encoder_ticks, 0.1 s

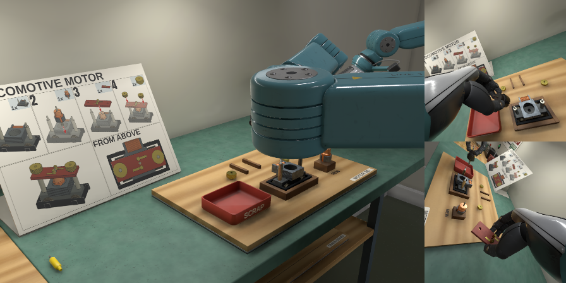R joints 114 63 -117 105 95 -39 -2, 520 -266 125, 0 0 -100, 75 66 0, 29, tips 16 25 124, 24 69 125, 7 69 125. L joints 92 37 -85 115 50 -75 95, 524 71 165, 4 -30 -95, -99 -11 0, 14, tips 16 -32 124, 23 -62 125, 6 -61 124. Torso joints 296. Base. Camera 114 822 472, 57 -74 -36, -79 -61 1
3344,2766,716,3245,3129,1606,2026,29,16,25,124,24,69,125,7,69,125,3099,2469,1076,3361,2615,1195,3124,14,16,-32,124,23,-62,125,6,-61,124,296,0,0,2048

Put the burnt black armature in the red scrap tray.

3347,2767,717,3246,3130,1602,2026,14,18,40,120,23,62,123,6,62,123,3023,2578,1099,3416,2524,1272,3250,0,16,-47,119,22,-54,122,6,-54,122,294,0,0,2048
